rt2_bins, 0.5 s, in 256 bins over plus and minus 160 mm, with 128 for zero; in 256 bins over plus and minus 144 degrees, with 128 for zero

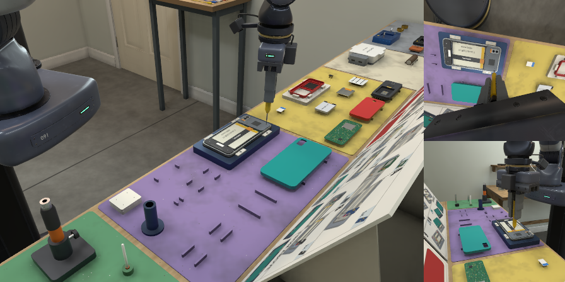R 553 244 100, 0 0 -100, -13 99 -1, 11. Base. Camera 713 -456 449, -33 77 -55, 92 38 -1

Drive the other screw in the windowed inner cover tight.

0 127 130 128 128 128 184 255 128 128 128
